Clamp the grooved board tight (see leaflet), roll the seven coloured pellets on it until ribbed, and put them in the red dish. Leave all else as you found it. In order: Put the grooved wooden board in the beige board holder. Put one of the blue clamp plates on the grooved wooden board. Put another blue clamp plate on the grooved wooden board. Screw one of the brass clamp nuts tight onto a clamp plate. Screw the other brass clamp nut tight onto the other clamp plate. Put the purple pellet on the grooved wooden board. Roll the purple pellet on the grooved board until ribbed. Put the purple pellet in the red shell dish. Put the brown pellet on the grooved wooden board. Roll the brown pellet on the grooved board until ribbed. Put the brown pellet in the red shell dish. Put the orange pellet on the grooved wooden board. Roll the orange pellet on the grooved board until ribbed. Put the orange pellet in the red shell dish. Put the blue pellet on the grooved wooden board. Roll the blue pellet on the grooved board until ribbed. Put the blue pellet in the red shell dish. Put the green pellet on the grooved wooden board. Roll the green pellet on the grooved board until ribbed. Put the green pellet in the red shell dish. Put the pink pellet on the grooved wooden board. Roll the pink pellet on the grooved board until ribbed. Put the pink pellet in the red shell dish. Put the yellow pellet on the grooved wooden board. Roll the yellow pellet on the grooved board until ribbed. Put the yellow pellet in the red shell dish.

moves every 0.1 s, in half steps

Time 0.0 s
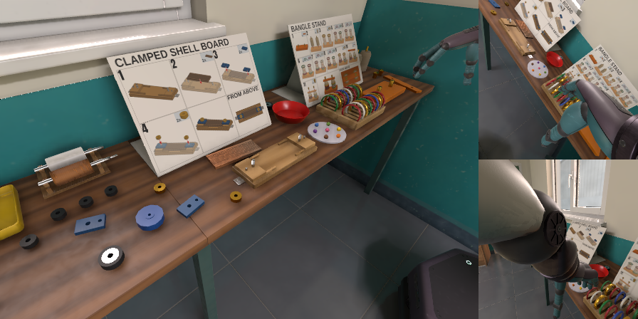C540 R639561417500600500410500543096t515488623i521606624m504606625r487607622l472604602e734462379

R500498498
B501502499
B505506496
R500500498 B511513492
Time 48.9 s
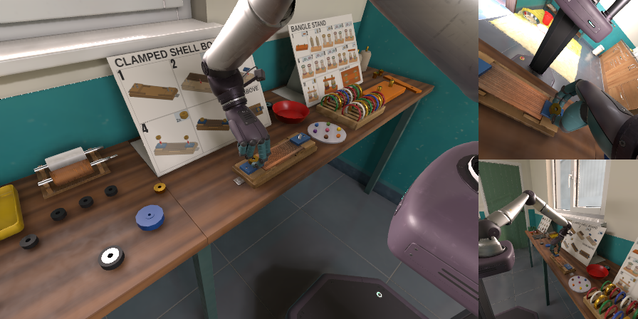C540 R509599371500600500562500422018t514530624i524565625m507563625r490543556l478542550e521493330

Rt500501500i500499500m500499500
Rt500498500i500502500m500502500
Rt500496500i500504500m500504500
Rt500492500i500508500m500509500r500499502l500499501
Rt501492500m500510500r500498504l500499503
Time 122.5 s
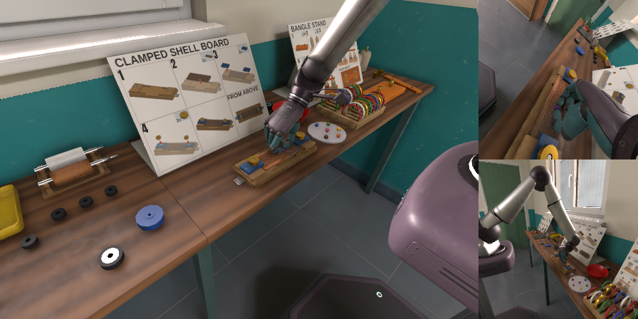C540 R530606389500600500423500436001t518534606i519557607m507543573r490540565l479539558e571478373

R500490498t500501500i500499500m500500498l500500499
R500482500l500500499
R501464502500502500500i500499500
R506452510500506500500t500501500e516472477
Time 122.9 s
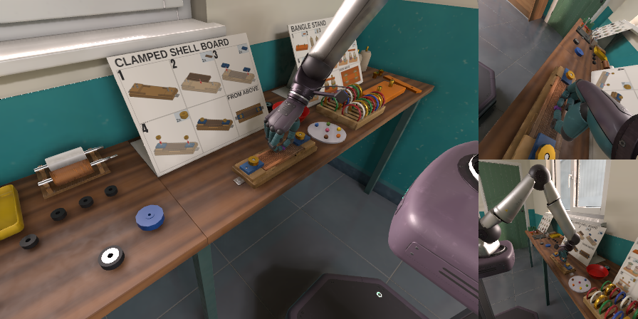C540 R530604389500600500423500436000t518534606i519556607m507543571r490540563l479539557e571476372

R514450538500524500500e527474482
R524458573500542500500i500499500
R532474606500560500500
R538486624500570500500
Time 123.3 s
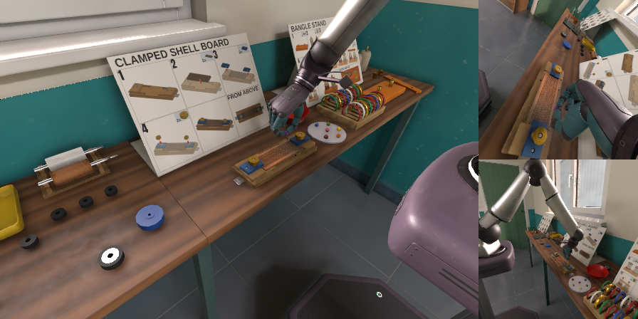C540 R533597398500600500412500452000t518535606i519555608m507543571r490540563l479539557e576473370

R540496633500576500500m500500501r500500501l500500501
R542498635502578500500
R540500633502578500500m500500502e523520526
R539504629502576500500r500500501
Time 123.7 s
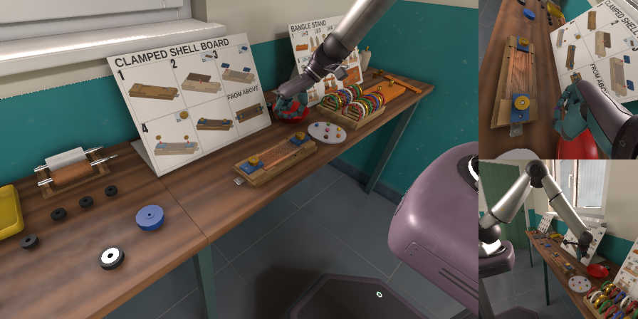C540 R539597421500600500400500493000t518535606i519555608m507543571r490540564l479539558e579476374

R537510620502570500500
R534516609502564500500
R527524587502552500500l500500501
R520526562502540500500
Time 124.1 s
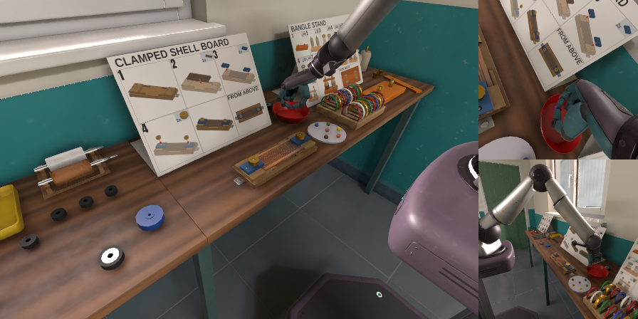C540 R544599439500600499405500531000t518535606i519555608m507543572r490540564l478539558e580480378

R512520536502524500500
hold
R501502504r500500501
hold
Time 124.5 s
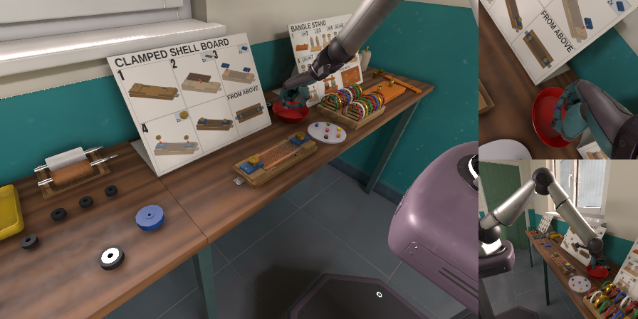C540 R546602444500600500409500541000t518535606i519555608m507543572r490540565l478539559e580483380

hold
R500516498
R501532496500502500500
R501544496m500500501
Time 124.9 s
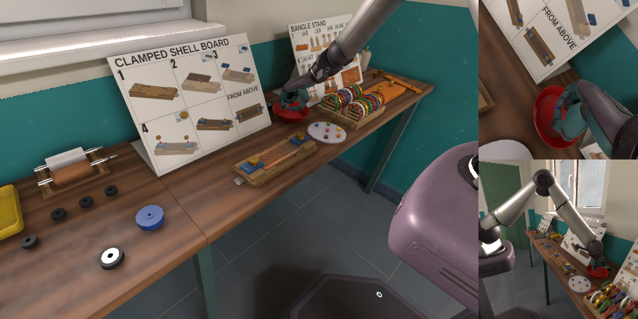C540 R546605444500600500409500541000t518535606i519555608m507543572r490540565l478539559e580484381

R501544496
R501532496
R501520496
R500508498t500499500i500502500e507506506
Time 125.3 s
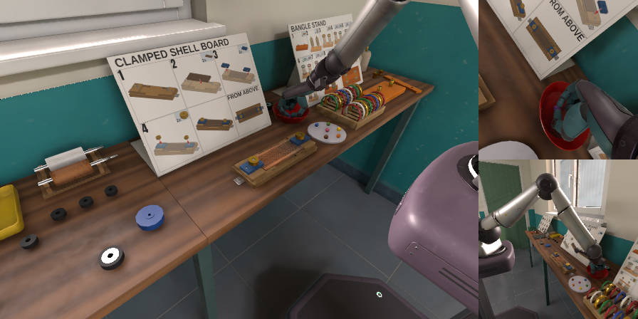C540 R546610444500600500409500541000t518535606i519555608m507543573r490540565l478539559e581488383

Rt500498500i499505500e505504503
Rt500497500i499507500m499501501r500500501l501500501
hold
hold
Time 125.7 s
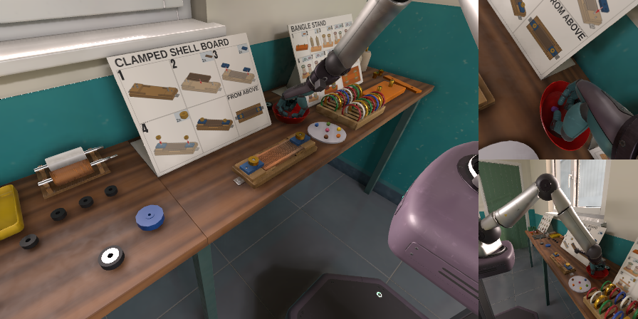C540 R546610444500600500409500541005t518533606i518562608m506544574r490540566l479539560e581488384

R500494498
R500472498
R501446496t500499500
R510416486
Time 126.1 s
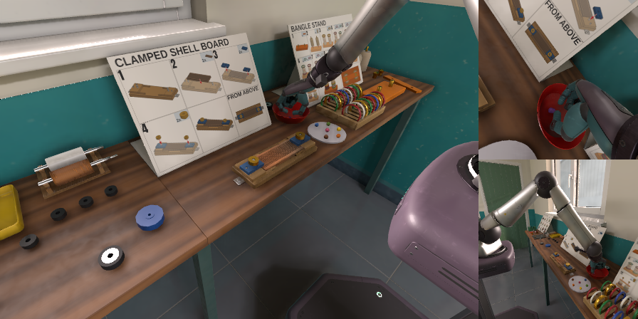C540 R546606444500600500409500541006t518532606i518562608m506544574r490540566l479539560e581486382

R524402469500502500500t500498500i500501500
R552422436500504500500e531420439
R576456407500508500500i500502500e552428445
R592490388500508500500e567442452
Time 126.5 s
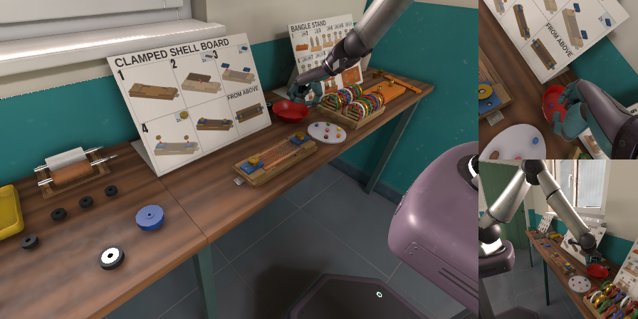C540 R554594433500600501410499544008t518530606i518564608m506544574r490540566l479539560e585473373

R593510384500508500500t500499500e565456462
R585530393498508500500e560476479
R573546408498508500500
R555558433
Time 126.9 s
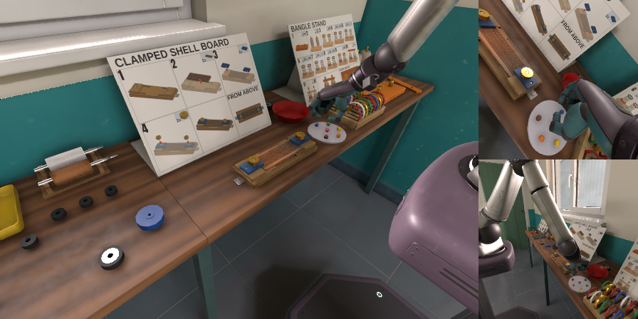C540 R568599417500600500412500548009t518530606i518564608m506544574r490540566l479539560e595468369

R535558455
R518542476
R509522488
hold
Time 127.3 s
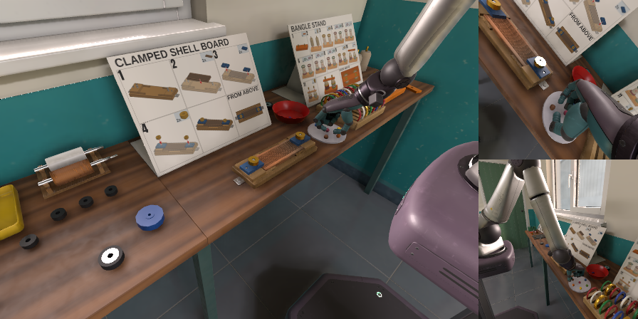C540 R572606413500600500413500549009t518530606i518564608m506544574r490540566l479539560e599472372

hold
hold
hold
R494508499500502500500
R488518499
